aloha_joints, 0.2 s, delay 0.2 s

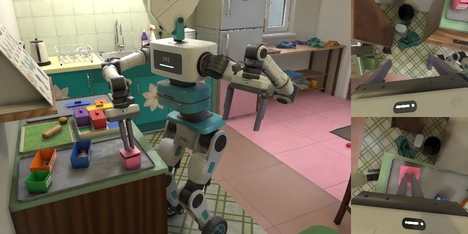R joints 85 -9 -86 59 -94 77 -11, 502 159 92, 6 25 -97, 98 -21 0, 13. L joints 127 122 -85 128 -84 116 -172, 225 499 221, 26 0 -97, 0 -100 0, 128. Torso joints 334. Base. Camera 1091 1087 675, -62 -68 -39, -73 68 -2
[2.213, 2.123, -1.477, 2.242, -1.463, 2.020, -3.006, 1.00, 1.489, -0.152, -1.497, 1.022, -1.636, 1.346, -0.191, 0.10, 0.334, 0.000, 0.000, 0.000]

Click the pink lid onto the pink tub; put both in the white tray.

[2.211, 2.119, -1.484, 2.237, -1.467, 2.016, -3.007, 1.00, 1.450, -0.161, -1.522, 0.996, -1.656, 1.308, -0.206, 0.00, 0.334, 0.000, 0.000, 0.000]
